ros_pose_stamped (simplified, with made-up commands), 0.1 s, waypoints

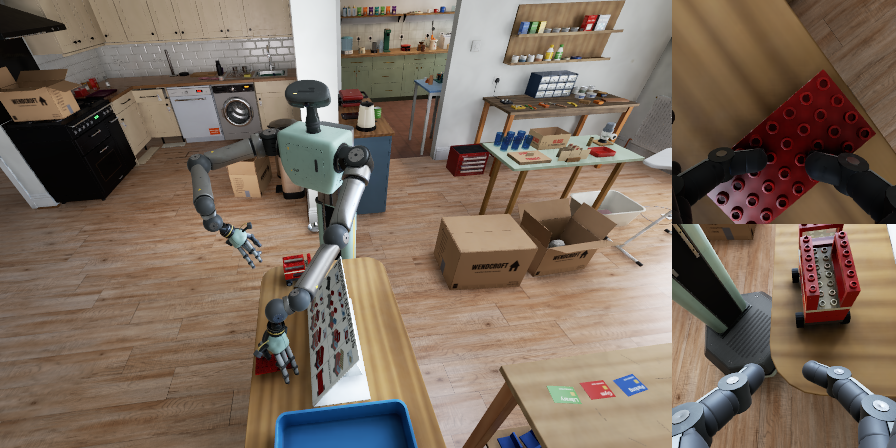R 434 -87 966, -45 46 -77, 75 66 -4, 29, tips 0 -25 145, 23 101 131, 0 22 147, -23 101 131. L 776 259 843, 28 -2 -96, -8 -100 0, 26, tips 0 24 129, 23 -86 141, 0 -19 131, -23 -88 140. Base. Camera 1130 754 1883, -68 -41 -61, -50 86 -3
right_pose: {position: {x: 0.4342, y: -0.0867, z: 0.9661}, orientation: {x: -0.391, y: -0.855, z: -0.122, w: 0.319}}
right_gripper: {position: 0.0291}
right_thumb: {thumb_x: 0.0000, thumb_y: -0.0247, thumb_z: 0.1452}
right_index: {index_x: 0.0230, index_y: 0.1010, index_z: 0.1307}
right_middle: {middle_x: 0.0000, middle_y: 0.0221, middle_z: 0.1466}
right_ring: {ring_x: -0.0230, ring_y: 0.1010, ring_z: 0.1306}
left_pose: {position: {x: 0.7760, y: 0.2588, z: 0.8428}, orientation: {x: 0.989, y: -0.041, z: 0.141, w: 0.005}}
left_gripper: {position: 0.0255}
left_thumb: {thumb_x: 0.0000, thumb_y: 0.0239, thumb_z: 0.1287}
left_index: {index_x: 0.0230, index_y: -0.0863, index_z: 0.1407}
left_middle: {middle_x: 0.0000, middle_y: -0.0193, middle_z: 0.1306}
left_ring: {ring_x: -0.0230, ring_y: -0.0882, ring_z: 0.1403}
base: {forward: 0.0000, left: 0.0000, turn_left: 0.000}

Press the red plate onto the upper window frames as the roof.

right_pose: {position: {x: 0.4338, y: -0.0867, z: 0.9655}, orientation: {x: -0.389, y: -0.856, z: -0.127, w: 0.316}}
right_gripper: {position: 0.0299}
right_thumb: {thumb_x: 0.0000, thumb_y: -0.0246, thumb_z: 0.1453}
right_index: {index_x: 0.0230, index_y: 0.1032, index_z: 0.1285}
right_middle: {middle_x: 0.0000, middle_y: 0.0222, middle_z: 0.1465}
right_ring: {ring_x: -0.0230, ring_y: 0.1032, ring_z: 0.1285}
left_pose: {position: {x: 0.7747, y: 0.2572, z: 0.8523}, orientation: {x: 0.989, y: -0.044, z: 0.144, w: 0.006}}
left_gripper: {position: 0.0107}
left_thumb: {thumb_x: 0.0000, thumb_y: 0.0213, thumb_z: 0.1278}
left_index: {index_x: 0.0230, index_y: -0.0886, index_z: 0.1392}
left_middle: {middle_x: 0.0000, middle_y: -0.0157, middle_z: 0.1288}
left_ring: {ring_x: -0.0230, ring_y: -0.0896, ring_z: 0.1391}
base: {forward: 0.0000, left: 0.0001, turn_left: 0.000}
